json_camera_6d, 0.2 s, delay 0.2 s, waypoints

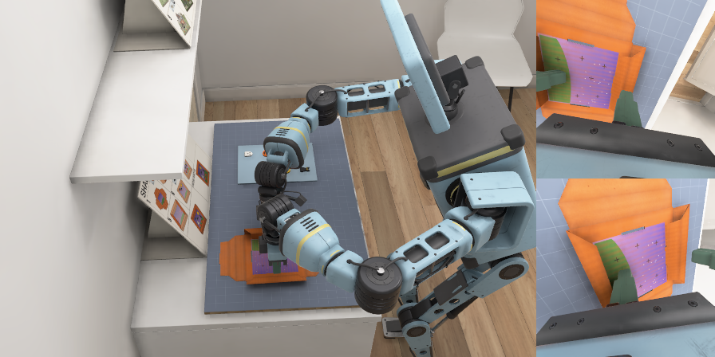R 15 185 1606, 4 95 32, 5 31 -95, 0. L 23 242 1491, 2 77 64, 6 64 -77, 0. Base. Camera 1279, -2 -72 -70
{"right": {"position": [0.015, 0.185, 1.606], "rotation": [0.998, -0.052, 0.033, 0.048, 0.315, -0.948], "gripper": 0.000}, "left": {"position": [0.023, 0.242, 1.491], "rotation": [0.998, -0.053, 0.032, 0.058, 0.637, -0.769], "gripper": 0.000}, "base": [0.000, 0.000, 0.000]}

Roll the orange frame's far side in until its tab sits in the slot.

{"right": {"position": [0.016, 0.195, 1.615], "rotation": [0.998, -0.056, 0.030, 0.046, 0.326, -0.944], "gripper": 0.000}, "left": {"position": [0.021, 0.249, 1.495], "rotation": [0.998, -0.056, 0.031, 0.059, 0.631, -0.773], "gripper": 0.000}, "base": [0.000, 0.000, 0.000]}
